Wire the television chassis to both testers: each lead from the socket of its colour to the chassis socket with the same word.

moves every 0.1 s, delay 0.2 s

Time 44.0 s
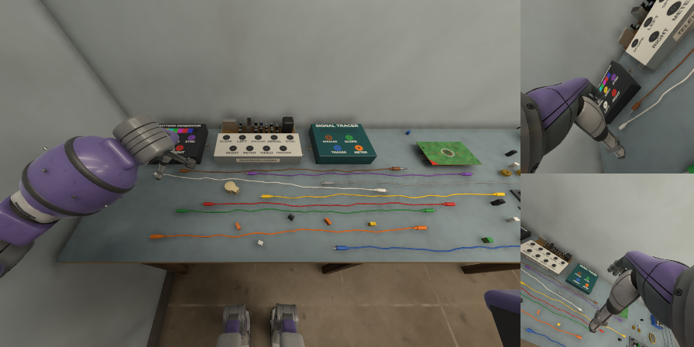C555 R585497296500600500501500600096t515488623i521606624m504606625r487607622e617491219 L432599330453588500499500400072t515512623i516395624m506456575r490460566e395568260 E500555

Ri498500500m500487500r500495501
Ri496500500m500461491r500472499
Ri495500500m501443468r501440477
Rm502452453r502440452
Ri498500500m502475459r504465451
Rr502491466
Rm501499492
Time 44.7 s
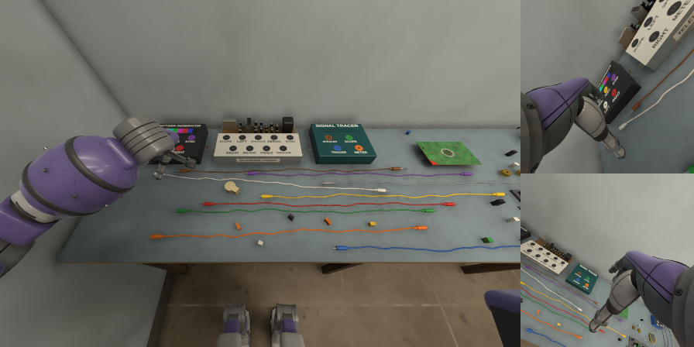C555 R585497296500600500501500600073t515488623i516604624m505546588r490543589e617491219 L432599330453588500499500400072t515512623i516395624m506456575r490460566e395568260 E500555

Rm500500498r500500494
hold
R498501501500499502500
R494502503501498505500
R488504506502497508500
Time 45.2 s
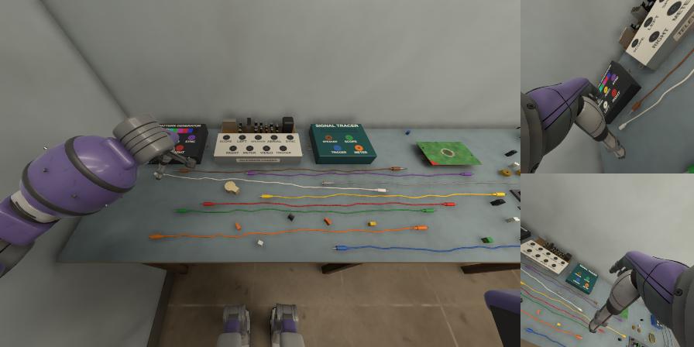C555 R585497296500600500501500600072t515488623i516605624m506543574r490541566e618491219 L432599330453588500499500400072t515512623i516395624m506456575r490460566e395568260 E500555

R482504507502496512500
R476504509502495517500e506511504
R472503509503494522500e507514505
R467501509503493526500e508518506
R464497508503493531500e509523508
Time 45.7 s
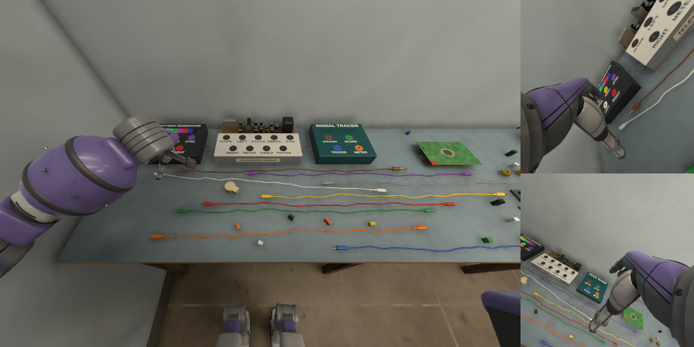C555 R576499300479598503495496600072t515488623i516605624m506543574r490541566e620496221 L432599330453588500499500400072t515512623i516395624m506456575r490460566e395568260 E500555

R462491507502494536500e509526509
R463483505501494541500e509529509
R468476504499495544500
R475469503497496548500
R484463504494497553500
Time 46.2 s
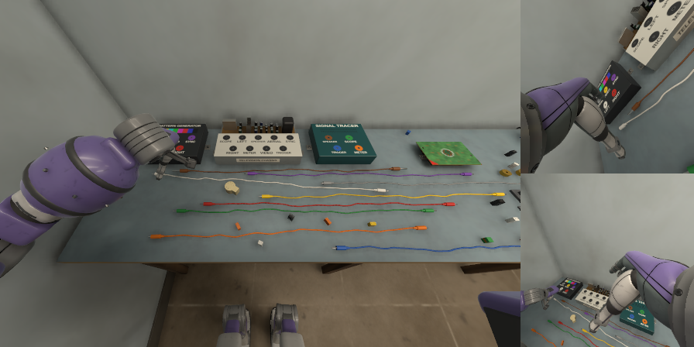C555 R555493304427568501489487598072t515488623i516605624m506543574r490541566e624508225 L432599330453588500499500400072t515512623i516395624m506456575r490460566e395568260 E500555

R497460506490497556500
R513460510487498559500
R529464516484500560500
R543474522480500562500
R555489528476500562500
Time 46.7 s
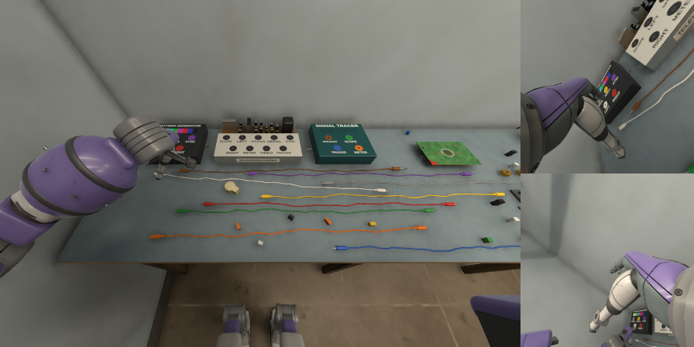C555 R552471307402479494496494600072t515488623i516605624m506543574r490541566e626529230 L432599330453588500499500400072t515512623i516395624m506456575r490460566e395568260 E500555

R564508535473501563500
R570528540470501563500e490544502
R574552545466500566500
R576575548464499569500e486540501
R572590543467500570500e486534501
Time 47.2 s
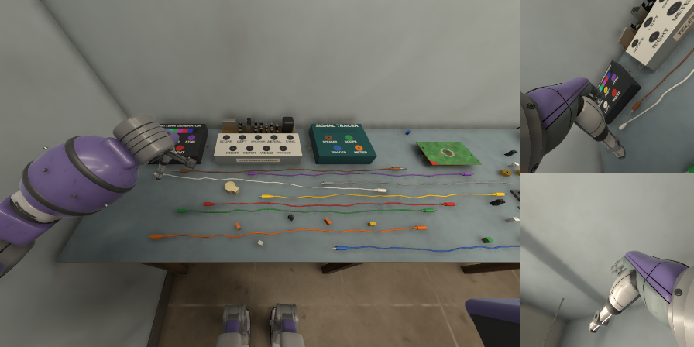C555 R586470325475407526483530594072t515488623i516605624m506543574r490541566e622552232 L432599330453588501499500400072t515512623i516395624m506456575r490460566e395568260 E500555

R565597534471503570500e487530502
R552598523477506565500e487525503
R539597514481509561500e488521503
R529596506483512558500e488519503
R519592499485515555500e489517503
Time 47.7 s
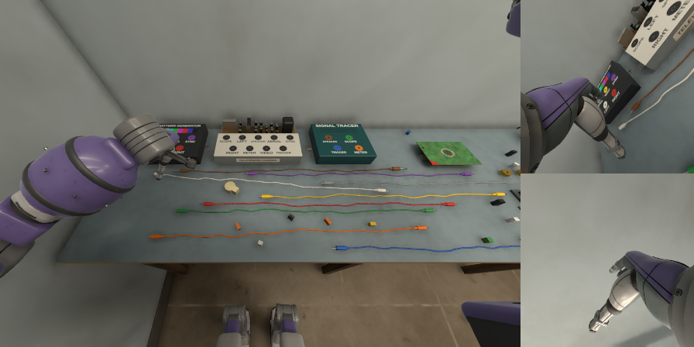C555 R622518343568460562444527579072t515488623i516605624m506543574r490541566e615567233 L432599330453588500499500400072t515512623i516395624m506456575r490460566e395568260 E500555

R511585493487517550500e489516503
R504578489488518545500e489514503
R498570487490519540500e490513502
R496560486491519535500e491511503
R494553485492519530500e492510502
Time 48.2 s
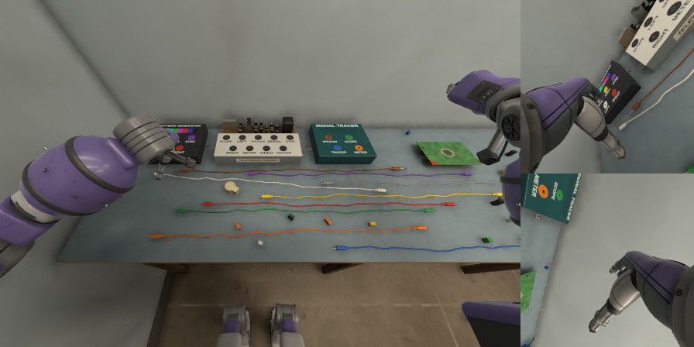C555 R629569339579550536460497591072t515488623i516605624m506543574r490541566e610575234 L432599330453588501499500400072t515512623i516395624m506456575r490460566e395568260 E500555

R493544486493518525500e493508502
R492536487494516521500e494507502
R492530489495514518500e494506502
R493524490496512514500e495505501
R495517493497509510500e496503501
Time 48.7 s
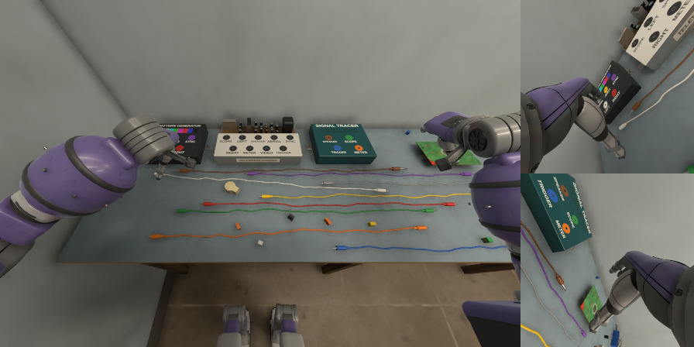C555 R625591331558581510488496599072t515488623i516605624m506543574r490541566e606579235 L432599330453588500499500400072t515512623i516395624m506456575r490460566e395568260 E500555

R496512495497506506500e498502501
R498506497498504504500
hold
hold
R500502501500500499500 L500501501500500501500
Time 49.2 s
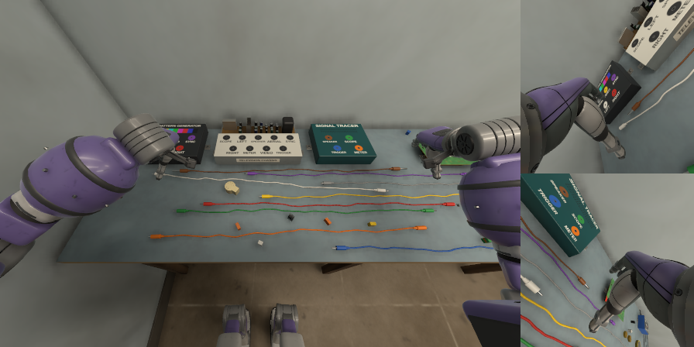C555 R623599328547588499501500600072t515488623i516605624m506543574r490541566e605581235 L432599330453588500499500400072t515512623i516395624m506456575r490460566e395568260 E500555

R501509505500500496500t500506501i499495501 L501507502498500504500t500494501i500505501
R503518510500499492500t500511501i499489501 L502514504496500508500t500489501i500511501
R505525513500499488500t500512501i500489501 L502519505494500510500t500492501i500508501
R506529515500500487500t500511499i500488496 L502522506493500512500t500494500i500507500
R505530516501500486500t500510494i500487488 L502524506493501512500t500499500
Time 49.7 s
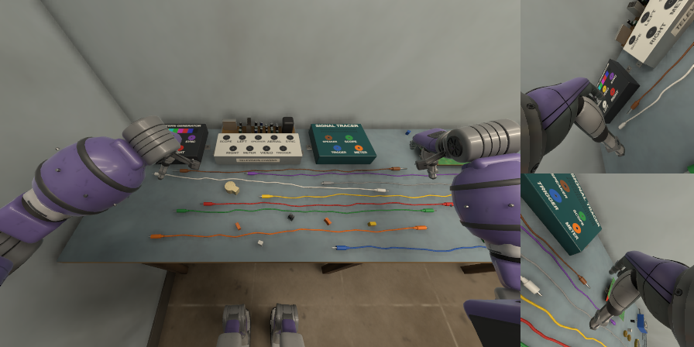C555 R624605331555583499501501600057t515498624i515595625m506543574r490541566e603582236 L432603331445584496499495400058t515503624i516404625m506456575r490460566e399570263 E500555

R505530517501499486500t500512487i501486483 L502524506494501512500t500489501i500512501m500500498r500500499
R505531516500499486500t500511484i501489487 L502525506494500513500t500497500i500502500m500500499r500501500
R506530516500499486500t501510487i502490493 L502524506493500513500r500501500
R505525513501499488500t501511493i501490498 L502520505494500510500m500500501r500500501
R503519510501499491500t501510498i501489500 L501516504496501507500i499498500r500499500
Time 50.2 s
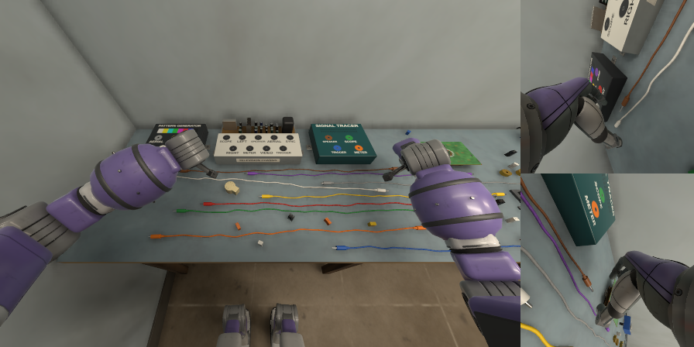C555 R627618339572570499501500600032t516514611i516577609m506543574r490541566e596587242 L432614334430570488501484401048t515496625i516411626m506456573r490460566e409575270 E500555

R502510505t501511499i500495500 L500509502498501504500
R500504502500500498500t501508500i501495500 L500503500
Rt501506500i501496500
Rt500501500i500499500
Rt500501498i501493497m500500499r500500499
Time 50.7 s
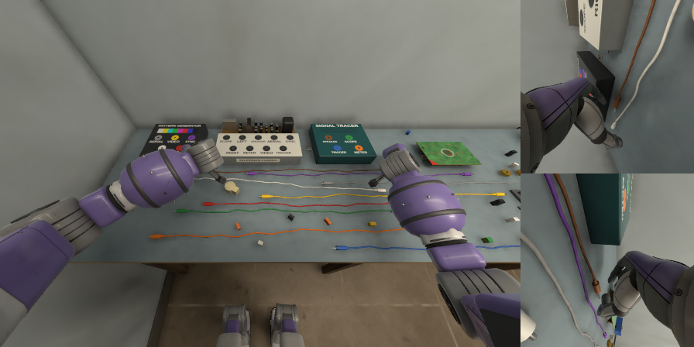C555 R629625343579561500500500600012t517528606i518566608m506543574r490541566e592589244 L433619335423562485502479402051t515498624i515408625m506456574r490459566e412577271 E500555

Rt500497500i500499500m500501500r501500500
Rt500501500i500499500m500501500
R501500500t501508498i501494498m500500498r500500498
Rt500501500i500501500m500499500r499500500
R500500500t500500501
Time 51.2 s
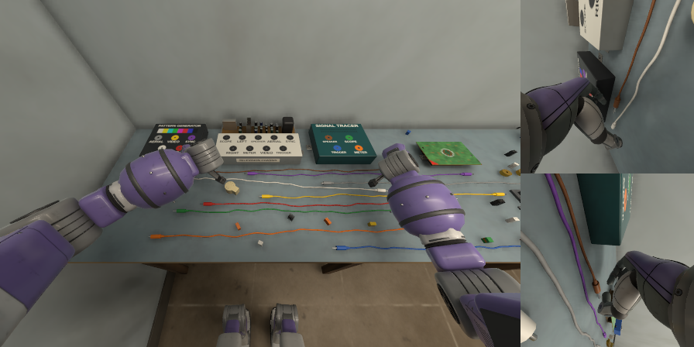C555 R629625342579561500500500600008t518531606i518561607m506544574r490541566e592589244 L433619335423563485502479402051t515498624i515408625m506456574r490459566e412577271 E500555

Rr500500501
Rt500499501
R500500500m500501500
hold
hold
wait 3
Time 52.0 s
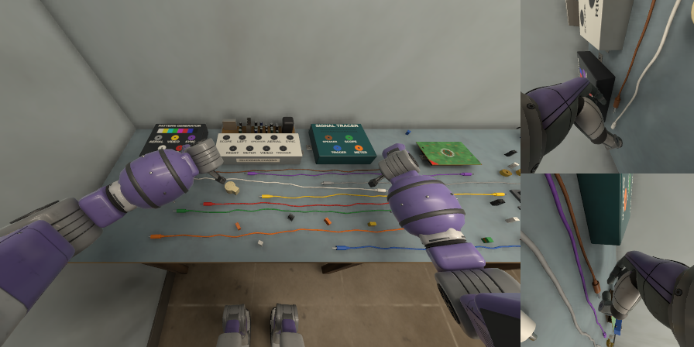C555 R629625342579561500500500600008t518531607i518563607m506544574r490541566e592589244 L432619335423563485502479402051t515498624i515408625m506456574r490459566e412577271 E500555

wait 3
L501510500500498500500
L502519500500496500500
L501518500
L501510499
L500503491
L501501482e492500493
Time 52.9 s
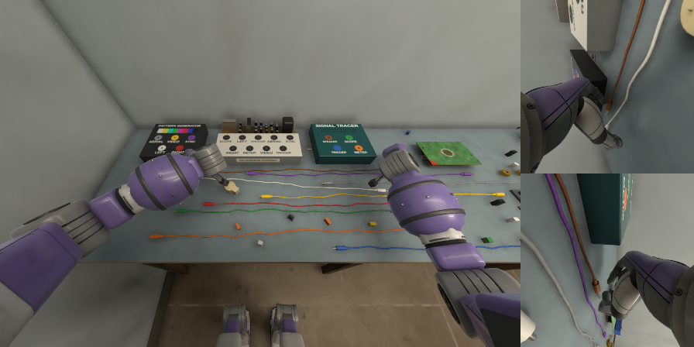C555 R629625342579561500500500600008t518531607i518563607m506544574r490541566e592589244 L433625335424563482506479402051t515498624i515408625m506456574r490459566e415579271 E500555

L501500478
L502500479
L501498488
L500494497
L499484502
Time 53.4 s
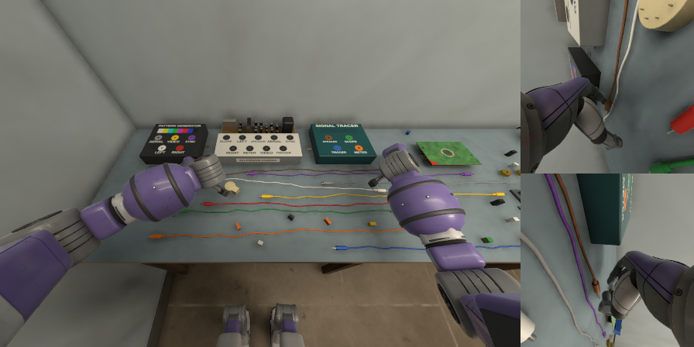C555 R629625343579561500500500600008t518531607i518563607m506544574r490541566e592589244 L434625326424563483505479402051t515498624i515408625m506456574r490459566e411580267 E500555

L499477501
L500482500
hold
hold
hold
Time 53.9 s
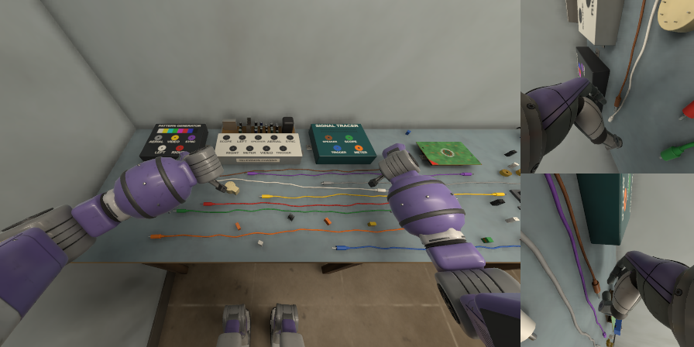C555 R629625343579561500500500600008t518531607i518563607m506544574r490541566e592589244 L433618326424563483505479402051t515498624i515408625m506456574r490459566e410578268 E500555

L498504506504498499500t500496497i500505494
L495508512508496498500t500490490i500511486
L493512517511494498500t500487483i501512483
L493513518512494498500t501490485i502510487
L494511515511495498500t501490491i502510495
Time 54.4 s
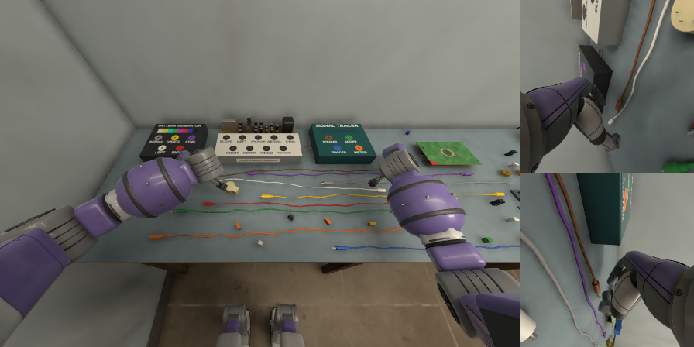C555 R629625342579561500500500600008t518531607i518563607m506544574r490541566e592589244 L432622332427566485511490401033t516487612i515421610m506456574r490459566e411579268 E500555

L495509512509496498500t501490497i501510499
L497505507t501489499i502512500
Lt501491499i501505500
L498503503499499500500t501494500i501504500
Lt500496500i500501500
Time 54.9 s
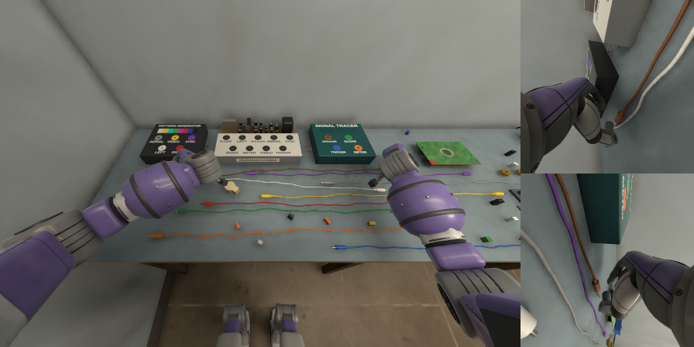C555 R629625343579561500500500600008t518531607i518563607m506544574r490541566e592589244 L430625336429569489515501401012t517474607i518436608m506456574r490459566e412580267 E500555

L500500501t500501500
Lt500499499
Lt500501499i500501499
Lt500497499i501503499m500500498r500500498
Lt500499500i500499500m500501500r500501500
Lt500499501m500500501
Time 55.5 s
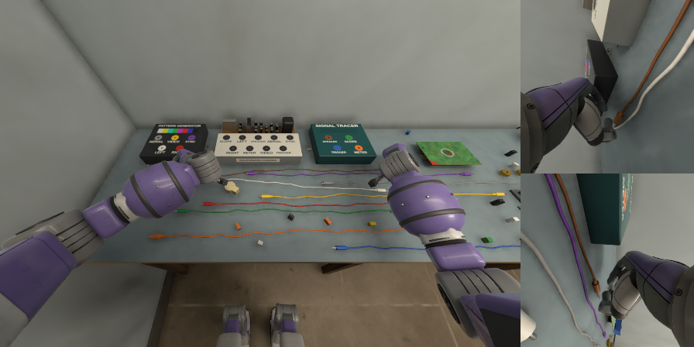C555 R629625343579561500500500600008t518531607i518563607m506544574r490541566e592589244 L430625336429569489516501401008t518470606i518439607m506456574r490459566e413580268 E500555

Li499497502m500500501r500500501
Li499497501
Li499497501
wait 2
R500508500500500501500 L500508498500503500500
R500515500 L501515495500506500500
R500518500 L501515495500505500500
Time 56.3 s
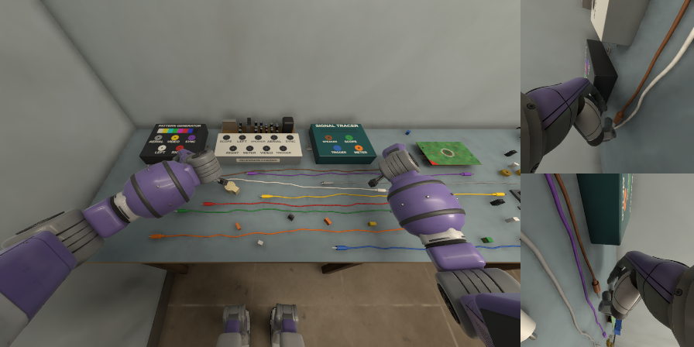C555 R629626342579562500500500600008t518531607i518563607m506544574r490541566e592589244 L430627336429569491513500401008t518469607i518436608m506456574r490460566e412581267 E500555

R499514501 L501508498i500501500
R499508501 L500502502e499497503
L500501504
Rt501500500
L500502502
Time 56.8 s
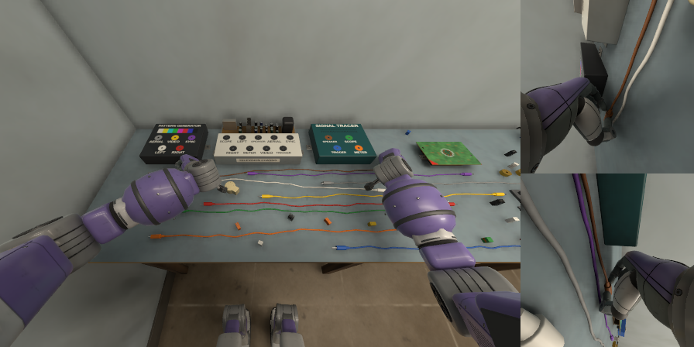C555 R629631343579562500500500600008t517531606i518563607m506544574r490541566e590590245 L430630336428569493510500401008t518469607i518436608m506456574r490460566e412581266 E500555

L500504501
Ri499500501 L500506500
hold
Rt502500500 L500503500t501500500
hold
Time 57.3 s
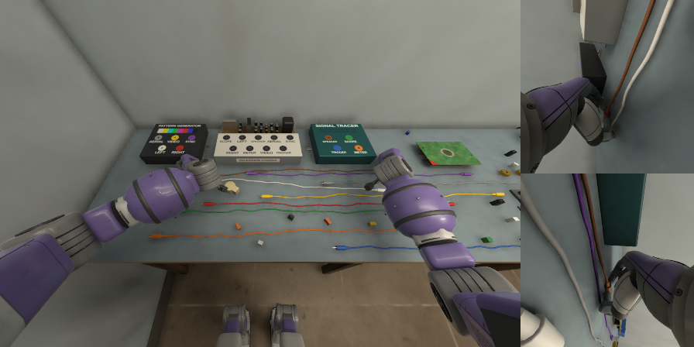C555 R629631343579562500500500600008t517531606i518563608m506544574r490541566e590590245 L430631336428569493510501401008t516469606i518436608m506456574r490460566e412581266 E500555

Li500501499
Rt501503500i500497500 Lt501498501i500503500
Rt501505500i501495500 Lt501495500i501505500
hold
Ri501495500 Li501505500
R500503499t500499500i500498499 Lt501499500i501505500
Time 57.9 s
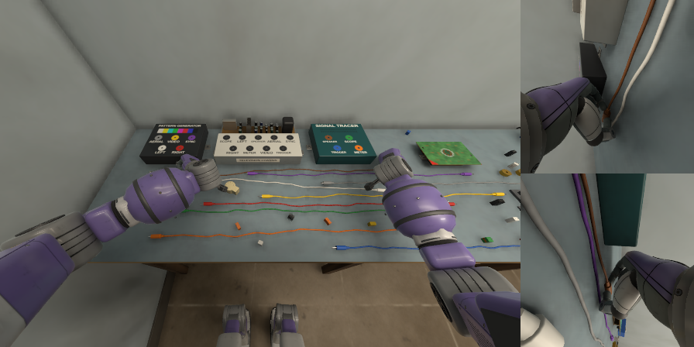C555 R629631343579562500500500600004t517534606i518561608m506544574r490541566e590590245 L430631336428569493510501401005t516467607i518439608m506457574r490460566e412581266 E500555

Rt501502498i501495497m500500498r500500498 Lt501500499i500503499
Rt501506496i502492495m500500497r500500497 Lt501496498i501506497m500500497r500500498
Rt502507496i502491495m500500497 Lt502491496i502510495r500500497
Rt501508497i501491496m500500497r500500497 Lt502491496m500500497
Ri501491496m500500497r500500497 Lm500500497r500500497
